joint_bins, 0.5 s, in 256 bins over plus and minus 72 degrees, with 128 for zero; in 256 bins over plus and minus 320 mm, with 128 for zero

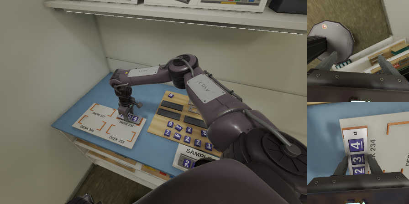R joints 89 24 -112 65 -69 9 98, 581 -185 35, 0 0 -100, -57 82 0, 51. L joints -33 9 -20 138 -39 -106 -27, 240 121 30, 7 10 -99, 99 7 7, 110. Torso joints 709. Base. Head -34 46. Camera 121 -46 641, 57 -39 -72, -57 -82 0

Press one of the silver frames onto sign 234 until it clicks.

126 126 127 125 130 128 127 96 128 127 128 128 128 128 127 255 128 128 128 128 128 128
